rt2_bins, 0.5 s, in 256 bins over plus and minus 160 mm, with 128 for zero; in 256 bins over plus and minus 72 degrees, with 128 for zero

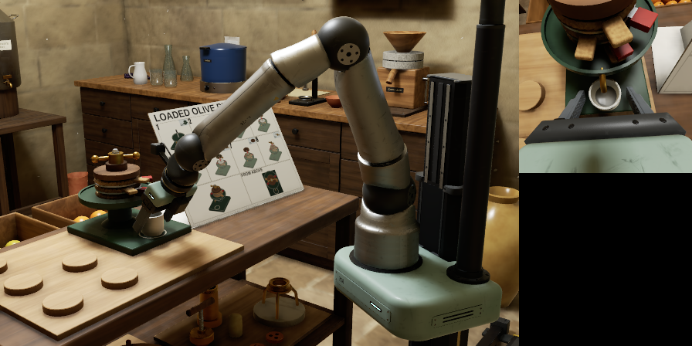R 527 -195 61, 28 -54 -80, -89 -46 0, 76. Base. Camera 833 1106 548, -38 -88 -28, -92 40 -1

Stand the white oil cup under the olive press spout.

0 104 173 181 128 128 128 0 128 128 128
